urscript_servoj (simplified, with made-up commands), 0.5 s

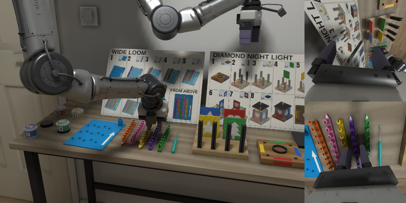R joints 8 13 -60 85 30 -60 134, 269 31 857, -5 38 -92, 99 12 0, 26. L joints 34 -13 25 90 -21 -114 140, 556 277 1130, 4 -8 -100, -27 -96 6, 94. Torso joints 706. Base. Camera 552 -832 1300, -30 88 -36, 95 32 -1
right: servoj([0.1310, 0.2303, -1.0538, 1.4762, 0.5218, -1.0529, 2.3414])
right: rq_move(185)
left: servoj([0.5855, -0.2260, 0.4374, 1.5624, -0.3635, -1.9918, 2.4409])
left: rq_move(0)
set_torso([0.706])
set_base([0.000, 0.000, 0.0000])

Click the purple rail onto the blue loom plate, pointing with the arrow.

right: servoj([0.1348, 0.2040, -1.0587, 1.3707, 0.5343, -0.9808, 2.3001])
left: servoj([0.5861, -0.2260, 0.4374, 1.5628, -0.3637, -1.9928, 2.4408])
